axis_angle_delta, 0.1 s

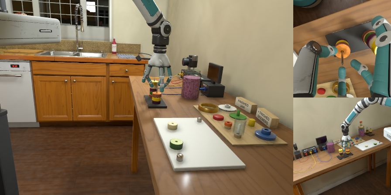R 461 512 106, 0 0 -100, 77 64 0, 40, tips 0 -29 145, 90 -29 144, 17 22 145, -17 22 145, -90 -29 144. Camera 624 -451 341, -21 93 -30, 97 23 5

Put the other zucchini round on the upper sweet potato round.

position: 0.7 -2.0 3.5; rotation: -0.80 0.60 -0.10 0.2; gripper: 4.8; thumb: 0.0 -0.3 0.1; index: 1.3 -0.4 -0.7; middle: 0.3 0.3 0.1; ring: -0.2 0.2 0.1; little: -1.3 -0.4 -0.8
